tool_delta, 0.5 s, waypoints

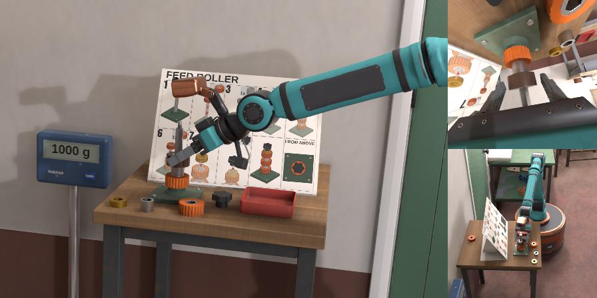R -75 429 1610, -77 59 26, -33 0 -94, 72. Base. Camera 528, 2 24 97, 100 -6 0

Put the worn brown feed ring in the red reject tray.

R500500506500499500460 B500500500
